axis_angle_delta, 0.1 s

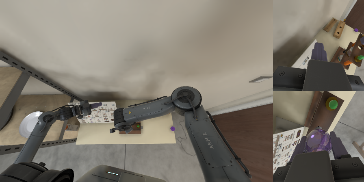R 244 84 308, 0 0 -100, -71 -71 0, 56. L 350 318 371, 56 -66 -50, -77 -64 0, 0. Base. Head 11 66. Camera 218 11 1038, 40 8 -91, 19 -98 0

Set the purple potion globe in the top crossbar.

right position: -0.1 0.0 -0.7; rotation: 0.98 0.19 0.00 0.5; gripper: 4.6
left gripper: 0.0
base: 0.0 0.0 0.0
head: -0.1 0.0
